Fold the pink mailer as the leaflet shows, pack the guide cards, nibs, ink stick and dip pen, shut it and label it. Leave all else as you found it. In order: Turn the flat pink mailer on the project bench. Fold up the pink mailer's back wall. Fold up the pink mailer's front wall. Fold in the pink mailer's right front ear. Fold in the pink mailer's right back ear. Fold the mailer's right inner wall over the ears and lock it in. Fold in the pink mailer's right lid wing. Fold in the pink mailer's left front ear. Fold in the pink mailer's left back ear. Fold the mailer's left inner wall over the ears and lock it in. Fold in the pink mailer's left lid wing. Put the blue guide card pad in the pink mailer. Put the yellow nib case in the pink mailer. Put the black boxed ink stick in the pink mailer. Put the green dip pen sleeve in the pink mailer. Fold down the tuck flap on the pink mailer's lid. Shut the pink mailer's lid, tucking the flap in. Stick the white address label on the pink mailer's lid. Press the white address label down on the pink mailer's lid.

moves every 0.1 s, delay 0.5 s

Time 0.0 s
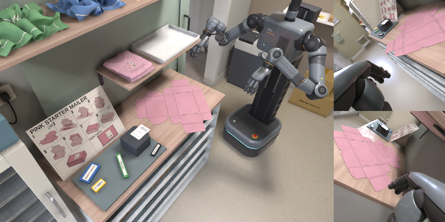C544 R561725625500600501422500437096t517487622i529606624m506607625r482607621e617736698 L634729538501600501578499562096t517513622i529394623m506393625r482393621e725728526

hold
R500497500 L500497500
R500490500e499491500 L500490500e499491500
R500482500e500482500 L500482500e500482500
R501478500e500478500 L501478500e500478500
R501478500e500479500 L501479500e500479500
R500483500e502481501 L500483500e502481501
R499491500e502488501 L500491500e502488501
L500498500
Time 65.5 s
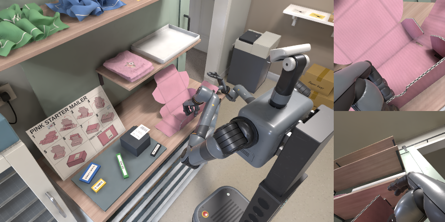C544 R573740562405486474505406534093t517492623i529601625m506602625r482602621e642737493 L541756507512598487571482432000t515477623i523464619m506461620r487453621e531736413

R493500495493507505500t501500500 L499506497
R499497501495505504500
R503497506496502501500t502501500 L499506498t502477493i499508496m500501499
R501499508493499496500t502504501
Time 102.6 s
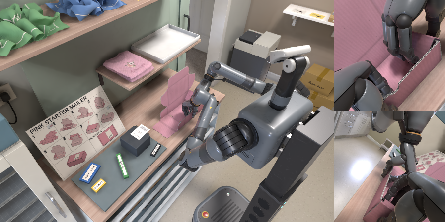C544 R556751533488599489434484427035t520521624i526573625m506572624r485572621e650719515 L539758507509599488560485422000t514475622i523460621m506461620r487453621e529736411

R501504505503500497500t503532489i499485495m500492497r500496499
R499502503501500499500t502526491m500494498
Rt502524491i499489497m500494499r500496499
R497500499498499502500t502522492m500495500 L503505503
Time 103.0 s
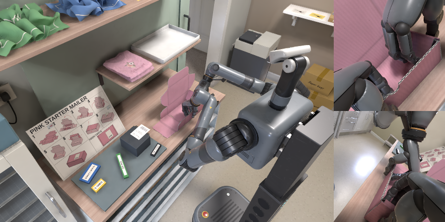C544 R555753532495600495434492426034t518520624i526569625m506572624r486568621e649718516 L539758507509599488560485422000t514475622i523460621m506461620r487453621e529736411

R498499500494500506500t502523492m500496500r500498500
R499499501491500508500t503524491i499493498m500496500
R499500501491500508500i499491498m500496500r500498500
R498501501491500508500t503523491i499489497
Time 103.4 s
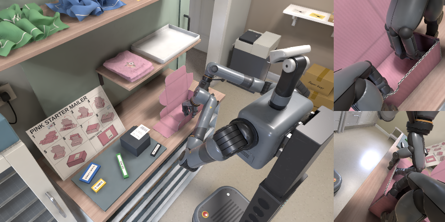C544 R557754535500600500433500425012t518533621i525559622m506564622r486564620e649717517 L539758508509599488560485422000t514475622i523460621m506461620r487453621e529736411

R499501501491499509500i499488496m500495499r500498500
R499502502491499508500m500495498
R499502502492500507500i499488495r500498500
R499502501494500505500
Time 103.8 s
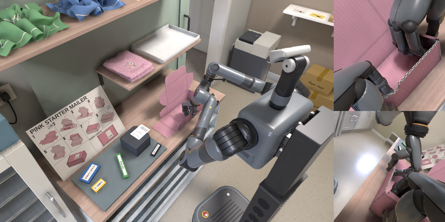C544 R558754535494600493434491426005t518537621i524557622m506559622r486562620e650718516 L539758508509599488560485422000t514475622i523460621m506461620r487453621e529736411

R498502501m500494497r500497499
R498502501t503521491
hold
hold
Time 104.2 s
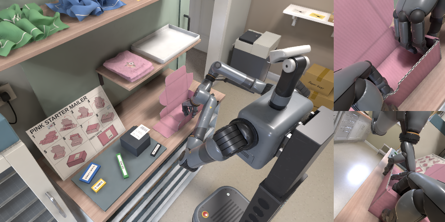C544 R558754536483597481436474428004t518538621i524558624m506559623r486560620e650720514 L539758508509599488560485422000t514475622i523460621m506461620r487453621e529735411

R501502499496502495500t503519492i499488495 L503502501500503500500t504480495i499508496m500500501
R503503498492503489500t502515494i499490496m500495497 L504500500500505500500t504483496i499506497m500499501
R505503496491503487500t503513496i499492497r500498499 L505500500500505500500t503487497i499506497m500499501
R507503495491504486500t503511497i500493497m500495498 L505501500500506500500t503489497
R508504495491504486500t503510497m500496498r500499500 L506501501500506500500t502490498i500506497m500499501
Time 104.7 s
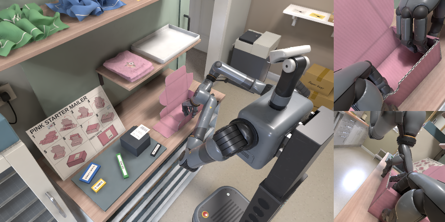C544 R558754536479595476437469429004t518538621i525558624m506559623r486560620e650721514 L539758508509599488560485422000t514475622i523460621m506461620r487453621e529736411

R508504495491504486500t503509497i500494497 L506501501500506500500t502491498i500505498m500498501
R507505496491504486500i500494498 L506501502500506500500t502491498
R507505496491504485500t504508498i500495498 L506501502500506500500t502491498i500504498
R508505495491503485500t504507498 L506501502500506500500i500503498
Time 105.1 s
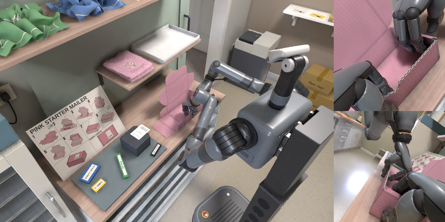C544 R559754535490595470431472433004t517538621i525558624m506559623r486560620e648719515 L539757507509599487556485419000t515475622i523458621m506460621r487453621e528735410

R507505495492503487500 L505500502500505500500i500502499
R505504497494502491500i500496499m500497499 L504500502
Lt501492499
hold
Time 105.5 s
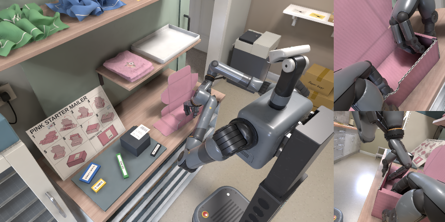C544 R563754533507591459422479441005t517538622i525559623m506559622r486561620e646718517 L541757507507599487549485414001t515476622i523459621m506458622r487453621e527735410

hold
R500506498497500498500
R500509497495499496500
R500511496494499495500t502508498i500496499m500496499
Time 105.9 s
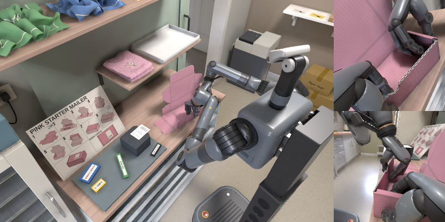C544 R566755532521584449417488446005t518537622i525558623m506559622r486560620e644716518 L543757507506599486543485411001t515476622i523459621m506458622r487453621e527735410

R500514495493499494500t500511496i500495498m500499501
Li500504498
R502514495495500496500t500512496
R502514496
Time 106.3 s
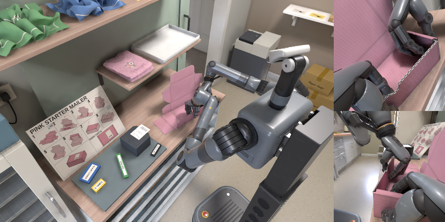C544 R566755532522582448417488446005t518537622i525558624m506559622r486560620e643716518 L543757507506599486543485411001t514476623i523459621m506458622r487453621e527735410

hold
hold
R502515496494501496500 L500501503
R502516495493501495500 L500501504
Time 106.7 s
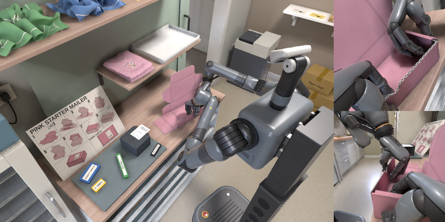C544 R566755531526580446417489445005t518535622i524556623m506558622r486560620e639715518 L543757507506599486543485411001t514476623i523458622m506458622r487453621e527735410

R502517495492502495500
R502518495492502495500 L500501505
hold
R503518495
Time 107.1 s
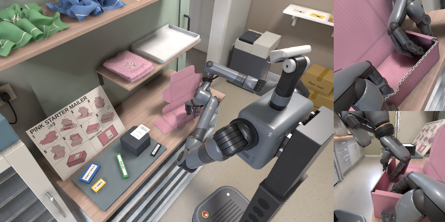C544 R566755531527580446418490444005t518535622i524557623m506558623r486560620e639715518 L543757507506599486543485411001t514476623i523458622m506458622r487453621e527735410

L500501504i500503499
hold
Rt501509497i500497499 Lt502488497i500505498m500501500
Rt500503499i500499500 Lt503478494i499510495m500503498
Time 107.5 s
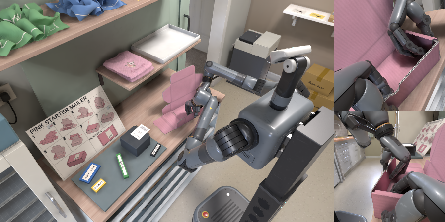C544 R566755531527579445418490444005t518535622i524556623m506558623r486559620e638715518 L543757507506599486543485411001t514476623i523459621m506458622r487453621e527735410

R503517495t500499500i500501500m500501500 Lt503477493i499511494m500504498
R503517495t500499500i500502500m500502500r500502500 Lt503477493
Rt500499500i500503500m500503500r500504501 Lm500501499
Rt500499500i500503500m500503500r500505501
Rt500495501i501507501m500507501r499506501
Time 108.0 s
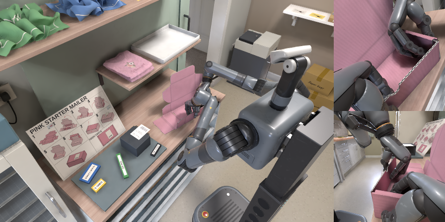C544 R566755531527579445418489444006t518535622i524556623m506558623r486559620e638715518 L543757507506599486543485411001t514476623i523459621m506458622r487453621e527735410

Rt500487501i501513502m500513502r499515502
Rt499479500i502518501m500515501r498523502
Rt499479500i502520501m500516501r497530501
Ri502516500m500516500r498527500
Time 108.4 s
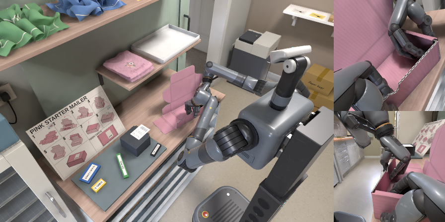C544 R565756531526579445418489445012t518531622i525559623m506560623r486558619e639715518 L543757507506599486543485411000t514475622i523459621m506461620r487453621e527735410

Rr498524499
Rr499512499
Rr500497501
Ri500501500r501490501
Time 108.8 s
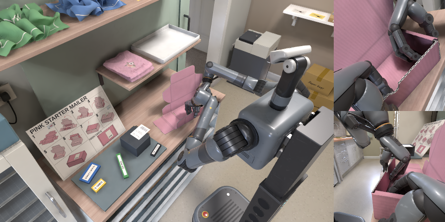C544 R565756531526579445417488445042t517516623i526575625m506574624r485572620e639715518 L543757507506599487544485411000t514475622i523459621m506460620r487453621e527735410

R504513498494500494500t500509500i499495500m500495500r501492501 L500501503
R503509498498500497500t500514500i499489500m500489500r501492501
R502505499501500500500t500513500i499488500m500488500r501488501 L500502502
R502500501503500502500t500510500i499488500m500488500r501487500
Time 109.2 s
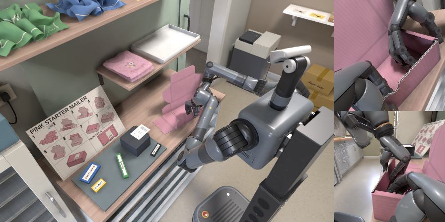C544 R565756531525580445417488445065t516506623i527587625m506587624r483599619e639716518 L543757507506599486544485411000t514475622i523459621m506460620r487453621e527735410

R502495502506500504500t501501500i500499500m500500501r501484500 L500502501
R501489501510500507500t501510499i500494499m500498500r501488500 L500502500
R501488499510500507500t502522495i499489497m500495498r501492500 Lt502479493i499512493m500500501
R501494499505500504500t500498501i500499500m500498500r500499500
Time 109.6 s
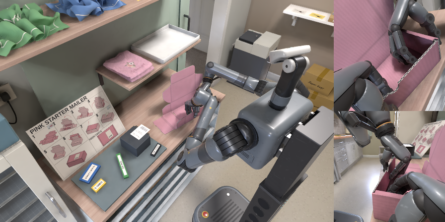C544 R565756530524581447417488445049t516515623i527580625m506580624r484590621e641716518 L542757507506599486543485411000t514475622i523459621m506460620r487453621e527735410

Rt499495501i500501501m500497500r500499500 L500503500
Rt500501500i500500501r500496500
Rt501517496i499491498m500495499r500498500
R500497500503500501500t500499500i500500501m500500501
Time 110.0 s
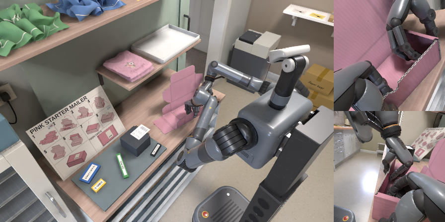C544 R565753531516589458418488443033t517524623i526572624m506575625r485573621e647717517 L542757507506599486543485411000t515474622i523459622m506460620r487453621e527735410

R499488500508499503500t500492502i500504501m500500501e510495503
R499480501513499505500t500489502r500501500
R499478502514499505500t500495501
R500480503514499505500t500499500
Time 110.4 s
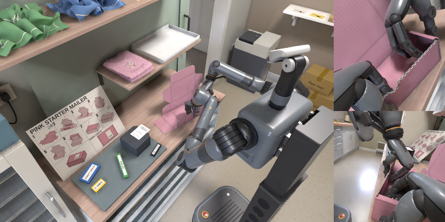C544 R566752531514591460419487443025t517528622i525568624m506570624r485569621e649717517 L542757507506599486543485411000t515474622i523459621m506460621r487453621e527735410

R500484508514500505500
R500489514513502505500
R500494521512503503500 Li499513493m500501499
R500501520510503502500
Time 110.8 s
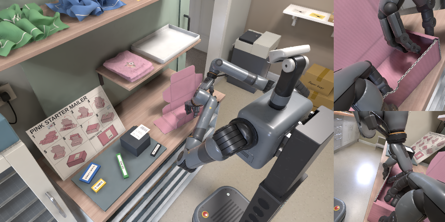C544 R565746532509596473420491441030t517523624i526570625m506570625r485570621e653716518 L542757507506599486543485411000t515474622i523459621m506460621r487453621e527735410

R500508512
R501513503
R501515501
R503517501m500502501
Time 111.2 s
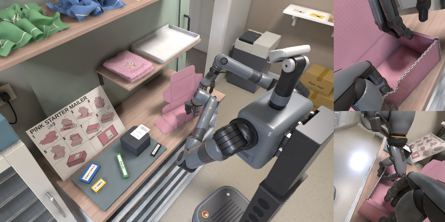C544 R565740537501600494419497441030t517523624i526570625m506570625r485570621e658714518 L542757507506599487543485411000t515474622i523459621m506460621r487453621e527735410

Rm500504502
Rm500505503 L500503501499501500500t501480494i499514492
R503514502
Rm500505504
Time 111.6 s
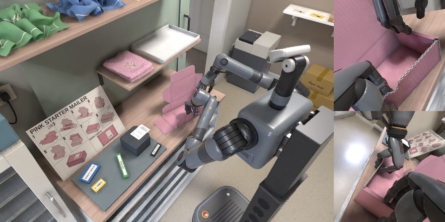C544 R564742541499600500418499442029t517523624i526570625m506568623r485570621e659713518 L542757507506599487544485411000t515474622i523459622m506460621r487453621e527735410

R503515502m500505505
R504517502
R504518502m500506506
Rm500507506
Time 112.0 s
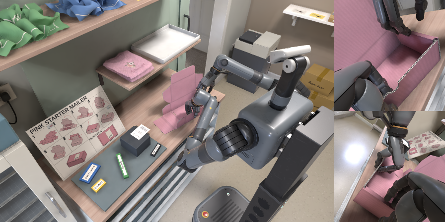C544 R564743541498600500418498442029t517523624i526570625m506567621r485570621e659714518 L543757507506599487543485411000t515474622i523458622m506460621r487453621e527735410

Ri500499500m500508506
R504519503m500509507
Rm500510507
R505519503m500510508
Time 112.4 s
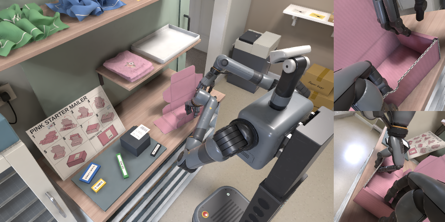C544 R564743541497600501418498442029t517523624i526570625m506567621r485570621e660714518 L543757507506599487543485411000t515473622i523458622m506460621r487453621e527735410

R506522504m500512508 Lt500481494i499515491
R507523505m500512508
Rm500513508
hold
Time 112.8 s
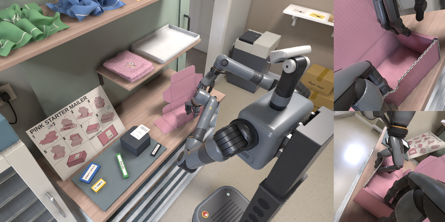C544 R564743541497600501419497442029t517523624i526570625m506567621r485570621e660714518 L543757507506599487543485411000t515473622i523458622m506460621r487453621e527735410

hold
R504503503498502494500
R505484503497505494500m500512507
R505481503495510495500
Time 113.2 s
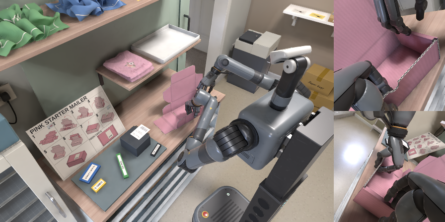C544 R565742541496600501419497442030t517523624i526570625m506568623r485570621e660714517 L543757507506599487543486411000t515473622i523457622m506459621r487453621e527735410

R507484504493514497500m500499499
R510492504492516497500m500494497
R511496506491516497500m500493496 L499502500
R510499507491516498500m500493496
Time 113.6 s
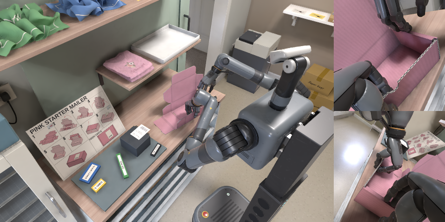C544 R566741542499600499417498444033t517523624i526570625m506575628r485570621e660714518 L543758507506599487543485411000t514474622i523459621m506460621r487453621e527735410

R510500507492516498500
R510499506492516498500
R510499506491516498500
R508500507491516499500
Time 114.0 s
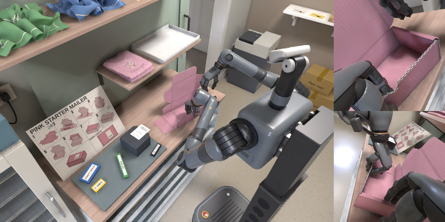C544 R570735543502599488407497463033t517523624i526570625m506576628r485570621e663712518 L543758507506599486543485411000t514475622i523459621m506460621r487453621e527735410

R506501508491516499500
R505501509490516500500
R503501510490516501500
R502501511490515502500
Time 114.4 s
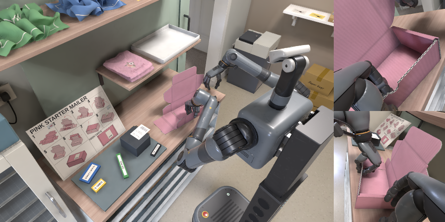C544 R574734546500597475401497487030t517523624i526570625m506570625r485570621e668712516 L543758507506599486543485411000t514475622i523459621m506460621r487453621e527735410

R500501511490514503500
R499502511490515504500
R498502512490515504500
R498502512490515504500
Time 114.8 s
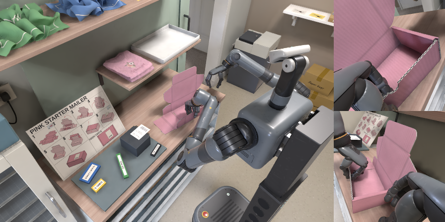C544 R576734549493592462401498512030t517523624i526570625m506570625r485570621e671714514 L543758507507599486543485411000t514475622i523459621m506460621r487453621e527735410

R497502512490515504500
R495502514491514504500
R493502515491514504500
R487502518491515505500
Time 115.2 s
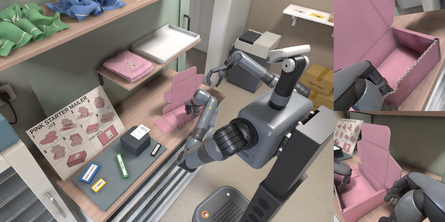C544 R576734554479585451406497535030t517523624i526570625m506570625r485570621e673716511 L543758507506599486543485411000t514475622i523459621m506460621r487453621e527735410

R481502522491515507500
R475502526492515507500
R471502525493514507500
R464501510495511506500
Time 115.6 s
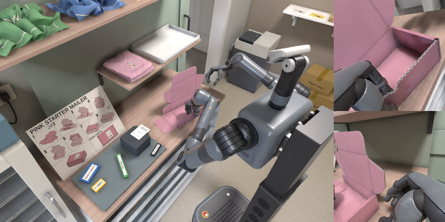C544 R574734559463575445416499555030t517523624i526569625m506570625r485570621e672719509 L543758507506599486543485411000t514475622i523459621m506460621r487453621e527735410

R462501492497507504500
R479500477499504502500
R499499469
R509500467
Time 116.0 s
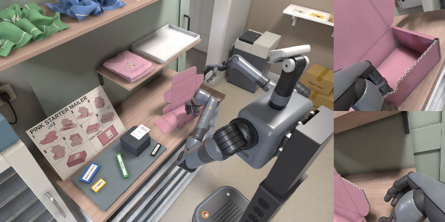C544 R566734568446564446429500571030t517523624i526569625m506570625r485570621e666722509 L543758507506599486543485411000t514475622i523459621m506460621r487453621e527735410

R506500467
R494500468t500499500
R482501470
R473502472t501493502
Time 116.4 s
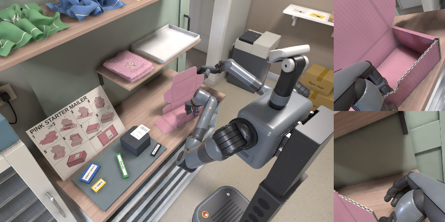C544 R552734564436557449438500579030t517523624i526569625m506570625r485570621e660725507 L543758507507599486543485411000t514475622i523459621m506460621r487453621e527735410

R472502476t502490503
R482500487t502493501
R494500496
Rt502498500
